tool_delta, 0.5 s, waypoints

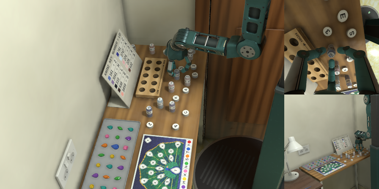R 46 1203 1239, 0 100 0, 43 0 -90, 37, tips 0 -26 152, 23 13 152, -23 13 152. Base. Camera 1258, -7 74 67, 100 9 0

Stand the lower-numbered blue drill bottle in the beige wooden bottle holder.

R500500511500500500485t500510500i495497500m505497500
